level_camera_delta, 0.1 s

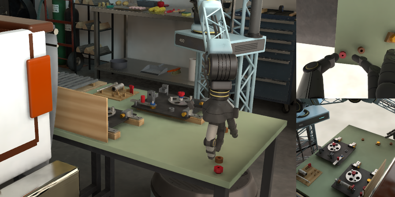R 233 596 1286, 0 100 1, 46 -1 89, 38, tips 0 -32 176, 30 121 161, 0 29 178, -30 122 159. Base. Camera 674, 1 32 95, 100 -2 0

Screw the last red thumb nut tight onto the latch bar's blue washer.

R511515485499486500501t500500500i500503497m500500500r500503497 B500500500
